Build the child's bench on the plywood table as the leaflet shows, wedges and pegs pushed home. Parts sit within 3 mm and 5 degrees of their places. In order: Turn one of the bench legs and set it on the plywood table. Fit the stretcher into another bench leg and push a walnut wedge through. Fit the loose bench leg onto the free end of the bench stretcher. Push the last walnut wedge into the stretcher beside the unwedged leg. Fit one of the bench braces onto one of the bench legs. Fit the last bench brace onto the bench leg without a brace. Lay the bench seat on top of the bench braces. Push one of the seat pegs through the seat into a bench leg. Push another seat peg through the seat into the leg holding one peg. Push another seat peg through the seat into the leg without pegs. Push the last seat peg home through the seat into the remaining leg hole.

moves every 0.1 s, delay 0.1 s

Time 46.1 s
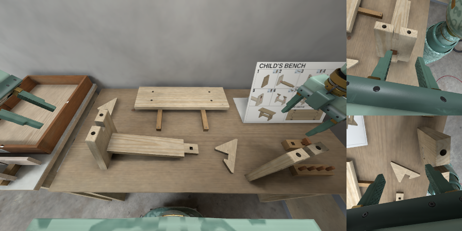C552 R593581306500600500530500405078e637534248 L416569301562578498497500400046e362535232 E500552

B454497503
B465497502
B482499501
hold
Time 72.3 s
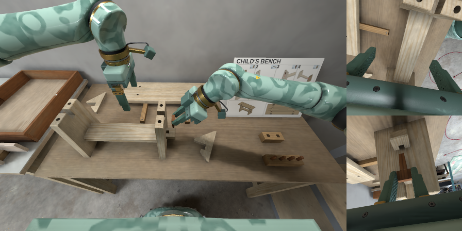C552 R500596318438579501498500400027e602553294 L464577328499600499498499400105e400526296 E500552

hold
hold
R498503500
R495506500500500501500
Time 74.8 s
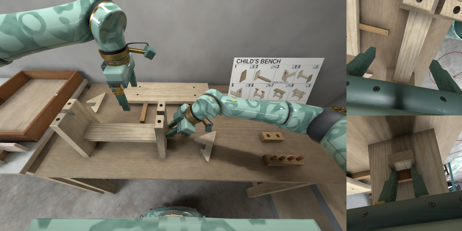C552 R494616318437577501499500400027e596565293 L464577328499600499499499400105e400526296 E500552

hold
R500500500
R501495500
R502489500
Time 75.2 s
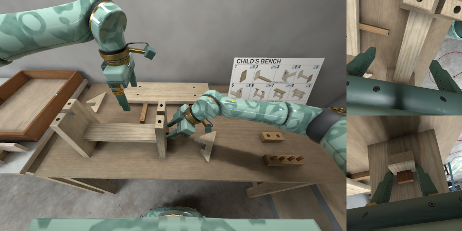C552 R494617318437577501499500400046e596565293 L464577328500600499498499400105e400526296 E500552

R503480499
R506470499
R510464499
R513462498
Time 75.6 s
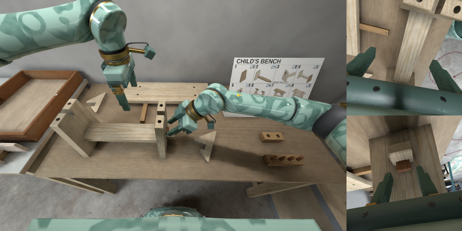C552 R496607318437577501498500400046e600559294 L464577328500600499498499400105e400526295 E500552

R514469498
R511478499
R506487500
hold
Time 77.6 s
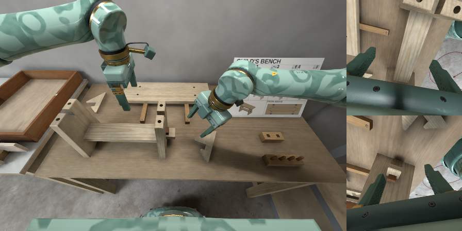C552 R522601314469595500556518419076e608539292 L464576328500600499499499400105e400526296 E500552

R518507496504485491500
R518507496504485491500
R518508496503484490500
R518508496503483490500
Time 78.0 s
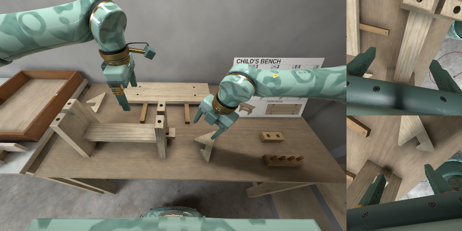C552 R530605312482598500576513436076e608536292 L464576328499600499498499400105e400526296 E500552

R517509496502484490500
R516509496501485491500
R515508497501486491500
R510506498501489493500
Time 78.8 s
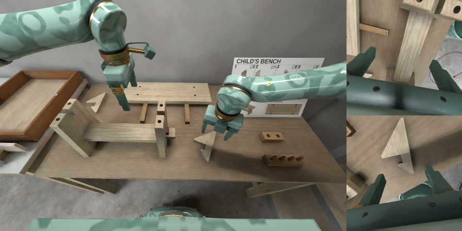C552 R539610310500600500593500462076e606532293 L464576328500600499498499400105e400526296 E500552

R500500499
R500501499500500500490
R500506499
R500515499500500500487
R501527498
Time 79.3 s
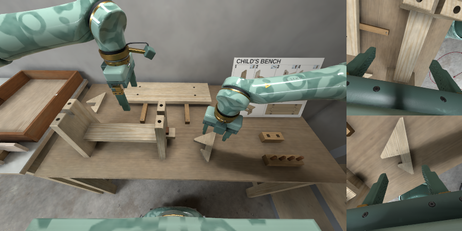C552 R539614310500600500593500462053e606534294 L464576328500600499499499400105e400526296 E500552

R501537497500501500495
R500542496499501500500
R500541497
R501534498
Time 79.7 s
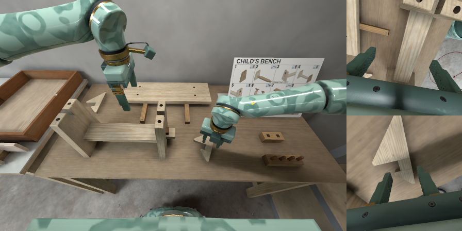C552 R540631309500600499592499461048e603544295 L464576328499600499499499400105e400526295 E500552

R501527498
R500520499
R500515499
R500510500
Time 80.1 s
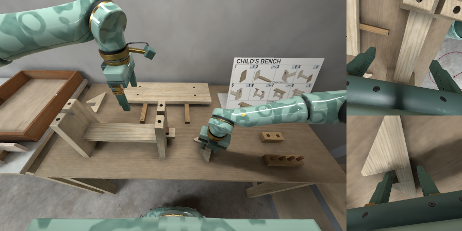C552 R540641308500600499592500462048e602550295 L464576328500600499498499400105e400526295 E500552

R500506500
R500502499
R500500499
hold
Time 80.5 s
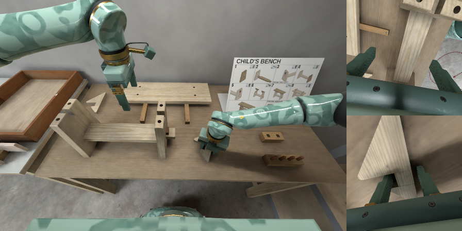C552 R540643308500600499592500461048e601551295 L464576328500600499499499400105e400526296 E500552

R500499500500500500460
R500499500500500500460
R500500500500500500461
hold
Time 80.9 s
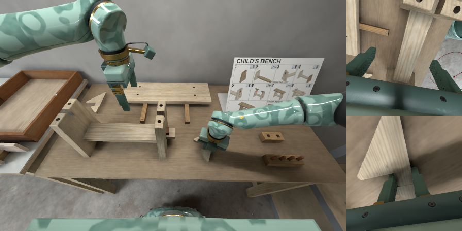C552 R540642308500600499592499461028e601551295 L464576328500600499499499400105e400526296 E500552

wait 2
R500494499 L501497499501502499493
R499488500500502501500 L503494499502505497486
R496480500499506502500 L504490498504508495500
R494476501498510503500 L506487497505511493493
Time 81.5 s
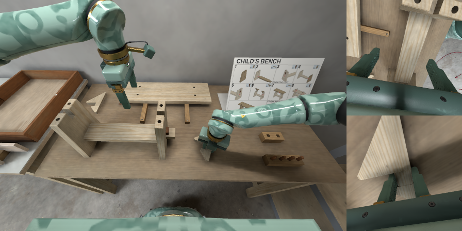C552 R539639308499600498591500459028e603549294 L465575328503600501493502400091e398526295 E500552

R491474502497514504500 L507485496506513492500
R489475503496517504500 L508485496507514491493
R488476503496517505500 L508484497508514492500
R487477504495518505500 L508484496508514492493
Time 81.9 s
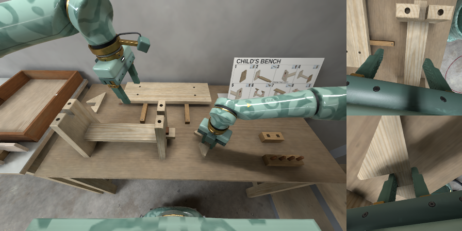C552 R535628310493600494580502440028e604546294 L468569327516598509475513404077e394527292 E500552

R487477504495518504500 L508484496509514492500
R487477503495517504500 L508484496509513493495
R487476503494518504500 L508484496509513493500
R487477504494518504500 L508484496510513493496
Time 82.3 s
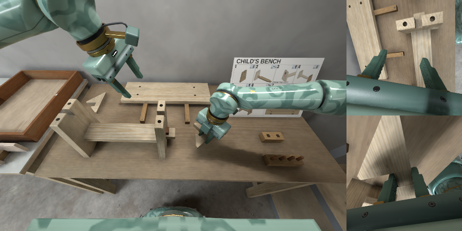C552 R530618311484598490561501421028e604545294 L472562325530594518458530414065e390528288 E500552

R486477504494517504500 L508484496511513494500
R486476504493517504500 L508483496511513494500
R487476503493517503500 L509483496511513494500
R487477504492517503500 L509484496512512494500
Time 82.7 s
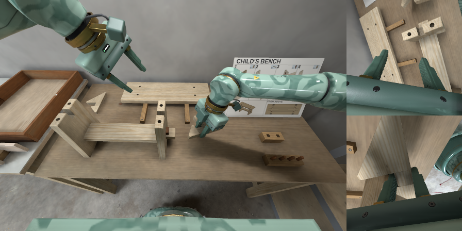C552 R524608313476596485537495407028e603544295 L476555324543587525446547430061e386529286 E500552

R487477504492517503500 L508484495512512494500
R486477503492517502500 L508483495512512495500
R486477504492517502500 L508484496512511496500
R487477504491516502500 L507486496512509496500
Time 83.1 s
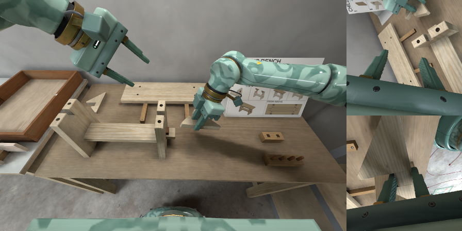C552 R518598315468593480512483402028e601542296 L479547322555578532440563451061e384530284 E500552

R487477504491516502500 L506489496509507496500
R486477503490516502500 L504493497506504498500
R486476504490516502500 L502496498503502499500
R487476504490516502500
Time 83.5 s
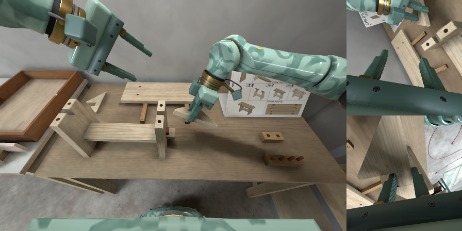C552 R512588317460589476489469406028e598541298 L482544321561571536439570464061e383531282 E500552

R487477504490516501500
R486477505489516501500
R486477504489515501500
R486477504488514501500
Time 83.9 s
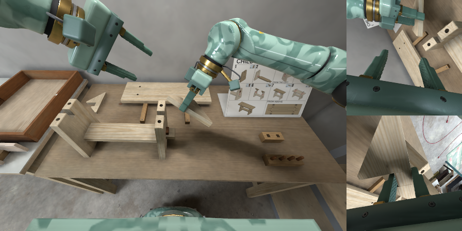C552 R506578320453584472467454417028e594540300 L482543321561571536439571465061e383531282 E500552

R486477504488514501500
R486477504488515500500
R486476504488514500500
R486477504488514500500
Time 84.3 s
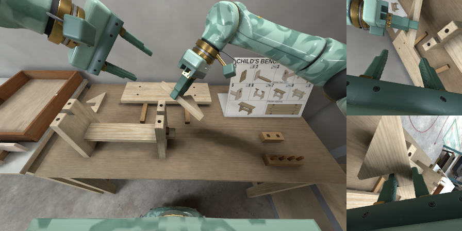C552 R499568322446578468451440437028e589538302 L482543321561571536439571464061e383531282 E500552

R486478504487513500500
R486480504488512500500
R488484503491509500500
R492489503493507500500
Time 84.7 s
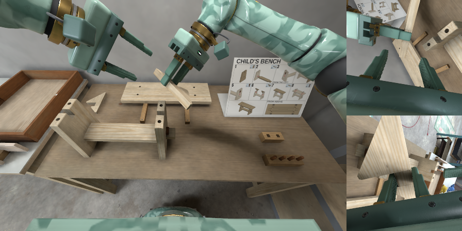C552 R493559324440572465441431459028e584536304 L482543321561571536439571464061e383531282 E500552

hold
hold
R500499499
hold
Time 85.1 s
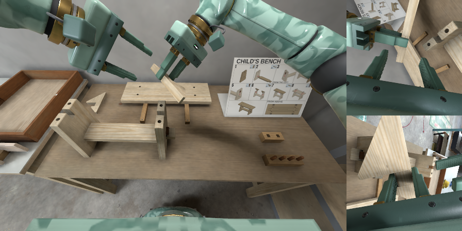C552 R492557324439571465439429465028e584536304 L482543321561571536439571465061e383531282 E500552

L500500500
L500501503
L501502506500500500492
L503505510500500501500
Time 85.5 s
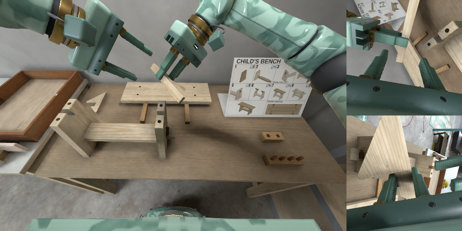C552 R492557324439571465439429465028e584536304 L482544322561571536439571464061e383531283 E500552

L505508513500500501489
L509511514
L512514512
L514516509
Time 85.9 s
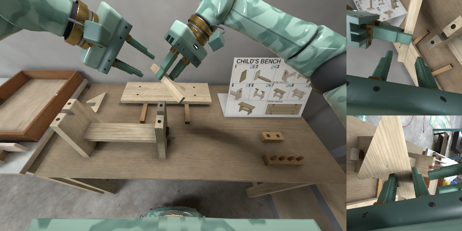C552 R492557324439571465439429465028e584536304 L485548328561571535438570464044e387533287 E500552

L515517507
L515516506
L514514505
L510511504
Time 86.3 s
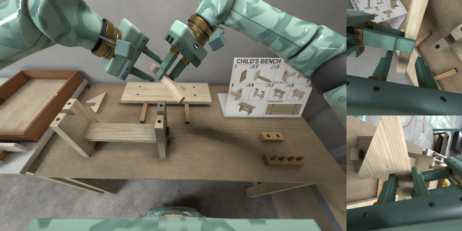C552 R492557324439571465439429464028e584536304 L491556331561571535438570464044e392537291 E500552

L506507502
L503503501
hold
hold
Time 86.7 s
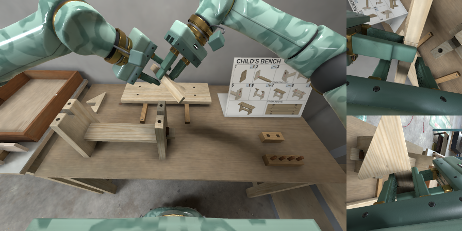C552 R492557324439571465439429465028e584536304 L494558332561571535438570464044e393538292 E500552

L500499499500501501460
L500499499500501501460
L500500499500500500465
hold
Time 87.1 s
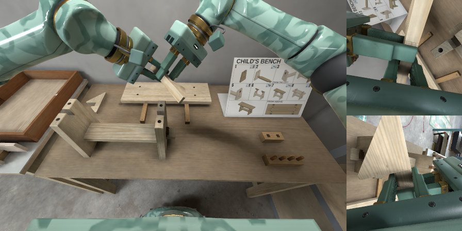C552 R492557324439571465439429465028e584536304 L494558332560572535438570465017e393538292 E500552

hold
hold
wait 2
R500500500500500500520
hold
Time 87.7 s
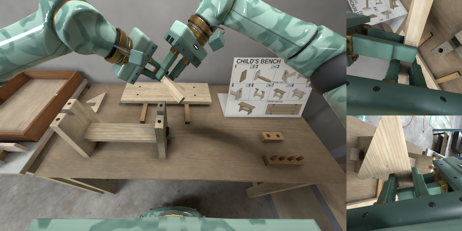C552 R492557324439570464439429465034e583536304 L494558332561571535438570465017e393538292 E500552

hold
hold
R503496500
R508491503
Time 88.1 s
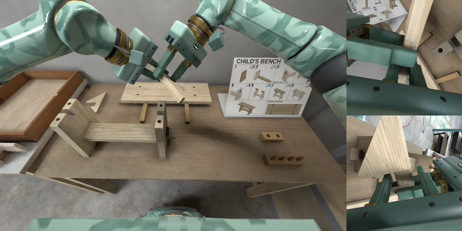C552 R492557325439571464439429465048e584535304 L494558332560572535438570465017e393538292 E500552

R515484506501500500504 L496498499499499500500
R523478508502499499500 L490497498497498501500
R529478506505496498505 L480497496494495502500
R531486501509493497500 L468498495491492503500
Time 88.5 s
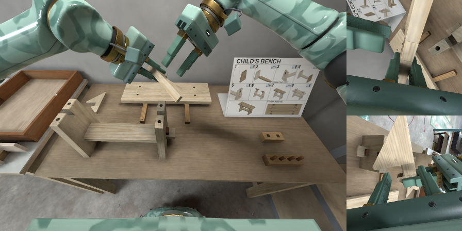C552 R502549328440573466439431460057e588529302 L489558332558574534438567459017e390536290 E500552

R532494497511491496505 L460500494489490504500
R534501495512489495500 L455503493487489504500
R534505494513488495504 L453505493487489505500
R534507493513487494500 L452507494487488506500
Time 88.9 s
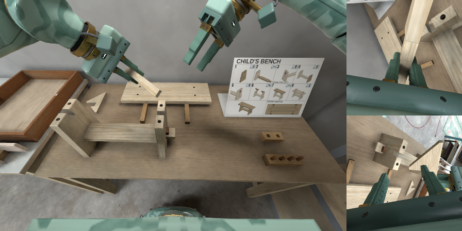C552 R517548327450582472443444439066e597524298 L470559329548583528443554439017e381534281 E500552

R533508493512487493505 L454508493488487506500
R533509494511487493500 L453509493489487506500
R534509494511487494504 L453509493489487506500
R534509493511487493500 L453510493489487506500
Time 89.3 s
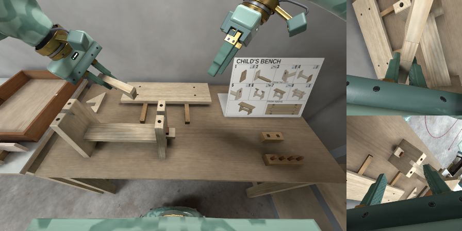C552 R531552324463590479453462420075e606522291 L449563326536591521452538420017e374533272 E500552

R533509493510487493500 L454510493490487507500
R533510494509486492500 L453510493490486508500
R533510494509486492500 L453511493490486508500
R534511495509486492500 L453512493491486508500
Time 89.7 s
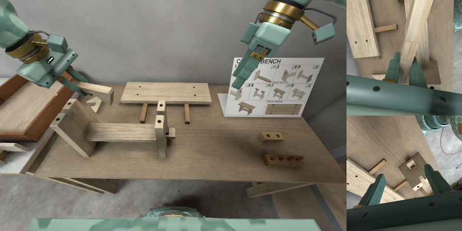C552 R546557322477596487468480407075e614520284 L429568324522597513467520408017e370532263 E500552

R533512494508486492503 L454512493492486508500
R533512494507486491500 L454513493492486508500
R531513495507486491500 L455515493493486508500
R528514496506487491500 L458516494494486509500
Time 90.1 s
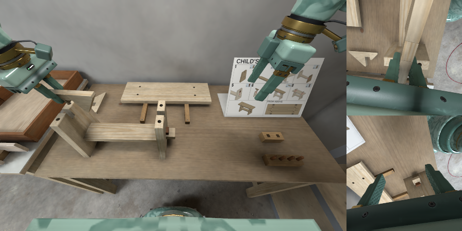C552 R560563319491599495487494401078e621519277 L410573321509599505486507401017e367533257 E500552

R523513496505489492500 L466515495495488508500
R516509497503492495500 L477512497496492505500
R509506498502495497500 L487508498498496503500
hold
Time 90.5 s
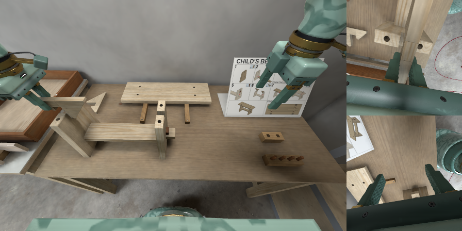C552 R568567318499600500500500400078e624520273 L399579319501600500498500400017e366534254 E500552

hold
L499499500
hold
hold
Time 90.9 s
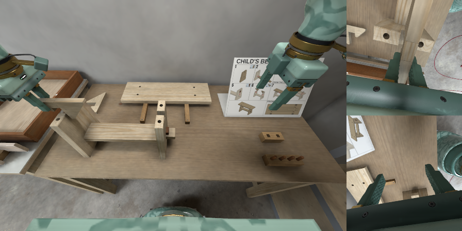C552 R568567318500600500500500400078e624520273 L398579319500600500498500400017e366534254 E500552

L500503502502500499500
L499507505505500498500
L498510506508501498500
L499511505511501498500
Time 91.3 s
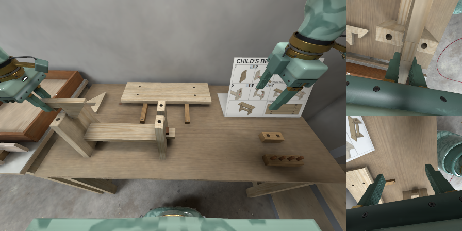C552 R568567318500600500500500400078e624520273 L398582321502600507498507400017e365535252 E500552

L499510503512500499500
L499509501510500500500
L500508499506500500500
L500506499
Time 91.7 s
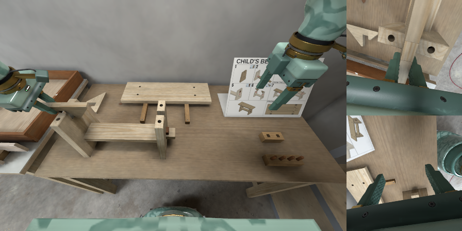C552 R568567318500600500500500400078e624520273 L397586322503598521498521402017e363537245 E500552

L500504499
L500502498
L500500496
L500500495498501500500
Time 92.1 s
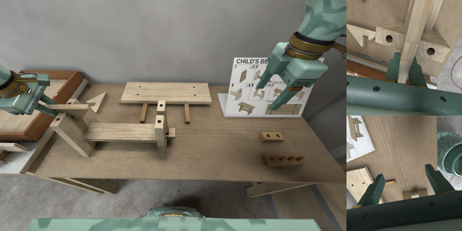C552 R568567318500600500500500400078e624520273 L397588321503598521498521402017e363537244 E500552

L500501497493501500500
L501503498488500500500
L501504499487500500500
L500505499489500500500
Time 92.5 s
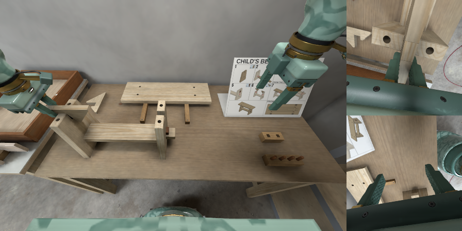C552 R568567318500600500500500400078e624520272 L397589321503600506497507400017e365537251 E500552

L500509500493500500500
L500513501496500500500
L501514501498500500500
L501511501
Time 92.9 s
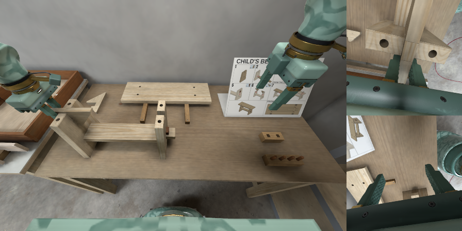C552 R568567318500600500500500400078e624520273 L398594321503600498497499400017e366538255 E500552

L500508501
L500504500
L500502500
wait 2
L500502500500500501527
